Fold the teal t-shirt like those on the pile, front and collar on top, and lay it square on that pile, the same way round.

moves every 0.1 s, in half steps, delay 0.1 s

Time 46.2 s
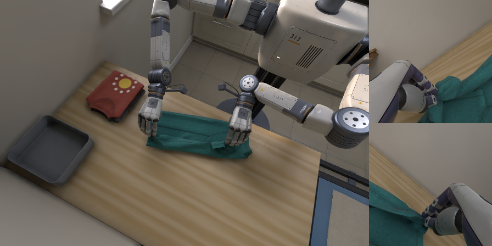C562 R480673329489581442485441421000t515540625i523550626m504550625r487547622l472549610e490605446 L553668321483585450526553581000t514462625i519448626m503451627r487453622l472451609e626620312

R505512516492500503500 L504524526492498503500e481524517
R503512514492500501500 L503520522494498502500e479500515
R501508510 L503514518494500500500e477480514
R500506506496500500500e500494496 L503510512496500500500e481478511
Le488486507
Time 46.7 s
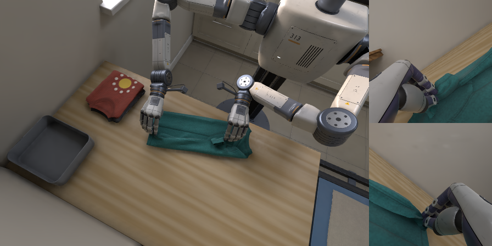C562 R481675332488577437485436424000t515540625i523550626m504550625r487547622l472549610e490607447 L554673327482581444525559577000t514462625i519448626m503451627r487453622l472451609e621621316

R500500500 L500502500
L500502500
hold
hold
R500504502 L500506502
R502508506e500494494 L500512506
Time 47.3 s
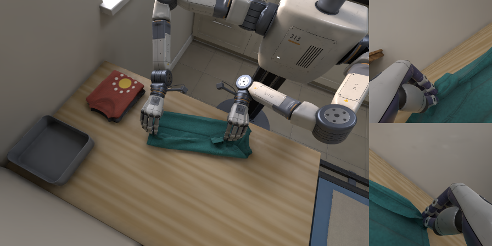C562 R481676332488576437485436425000t515540625i523550626m504550625r487547622l472549610e490606447 L554674327482581444524559577000t514462625i519448626m503451627r487453622l472451609e621621316

R502510506e499490492 L501514508e492500507
R500508506e499492492 L500512506e492498507
R500506504 L502508504
hold
hold
